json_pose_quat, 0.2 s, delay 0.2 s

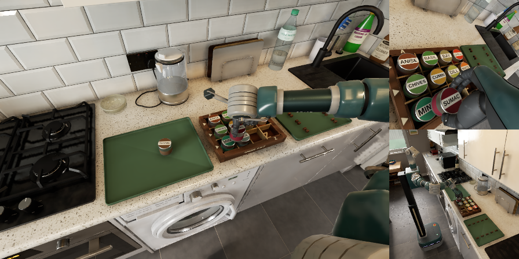R 470 -325 1032, -1 1 -100, 60 -80 -2, 45, tips 15 15 124, 24 76 125, 6 75 125, -10 43 56, -22 41 51. Base. Head -20 49. Camera 126 -32 1509, 62 -22 -75, -34 -94 0
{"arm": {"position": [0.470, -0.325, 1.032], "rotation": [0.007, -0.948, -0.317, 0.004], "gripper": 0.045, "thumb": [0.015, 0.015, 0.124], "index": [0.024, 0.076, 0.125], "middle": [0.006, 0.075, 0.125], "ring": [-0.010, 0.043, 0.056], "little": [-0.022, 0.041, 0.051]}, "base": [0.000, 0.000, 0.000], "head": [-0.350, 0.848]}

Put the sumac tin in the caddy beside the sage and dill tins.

{"arm": {"position": [0.474, -0.411, 1.029], "rotation": [0.005, -0.946, -0.324, 0.000], "gripper": 0.030, "thumb": [0.016, 0.033, 0.121], "index": [0.023, 0.065, 0.123], "middle": [0.006, 0.065, 0.122]}}
